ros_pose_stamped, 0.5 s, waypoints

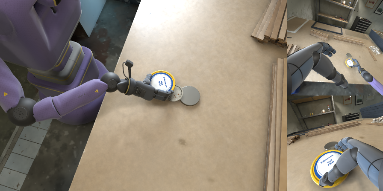R 674 -169 29, 44 66 -61, 86 -51 8, 83, tips 21 -17 101, 26 94 105, 7 94 105. L 468 126 390, 8 -77 -63, -93 -28 24, 83, tips 17 11 104, 26 -92 107, 7 -92 107. Camera 710 -523 776, -11 37 -92, 96 27 0
right_pose: {position: {x: 0.6744, y: -0.1694, z: 0.0288}, orientation: {x: -0.770, y: -0.460, z: -0.400, w: 0.188}}
right_gripper: {position: 0.0826}
right_thumb: {thumb_x: 0.0214, thumb_y: -0.0173, thumb_z: 0.1013}
right_index: {index_x: 0.0263, index_y: 0.0944, index_z: 0.1049}
right_middle: {middle_x: 0.0072, middle_y: 0.0945, middle_z: 0.1048}
left_pose: {position: {x: 0.4676, y: 0.1257, z: 0.3898}, orientation: {x: 0.753, y: -0.496, z: 0.272, w: 0.335}}
left_gripper: {position: 0.0826}
left_thumb: {thumb_x: 0.0167, thumb_y: 0.0108, thumb_z: 0.1042}
left_index: {index_x: 0.0263, index_y: -0.0918, index_z: 0.1066}
left_middle: {middle_x: 0.0072, middle_y: -0.0918, middle_z: 0.1066}

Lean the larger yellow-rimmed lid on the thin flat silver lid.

right_pose: {position: {x: 0.6754, y: -0.1566, z: 0.0368}, orientation: {x: -0.830, y: -0.365, z: -0.409, w: 0.104}}
right_gripper: {position: 0.0810}
right_thumb: {thumb_x: 0.0226, thumb_y: -0.0121, thumb_z: 0.1023}
right_index: {index_x: 0.0263, index_y: 0.0866, index_z: 0.1066}
right_middle: {middle_x: 0.0052, middle_y: 0.0896, middle_z: 0.1068}
left_pose: {position: {x: 0.4677, y: 0.1261, z: 0.3897}, orientation: {x: 0.753, y: -0.496, z: 0.272, w: 0.335}}
